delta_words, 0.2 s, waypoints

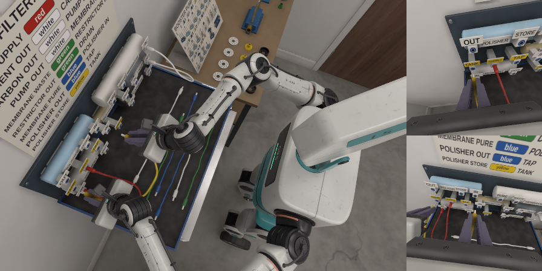R -146 780 298, -66 71 26, 36 -1 93, 12. L -272 885 137, -66 71 25, 35 0 94, 12. Base. Camera 1030, 9 92 37, 100 -10 0

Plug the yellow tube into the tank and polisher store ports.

R away 1 close 12 L left 21 up 1 away 8 close 12 B500500500
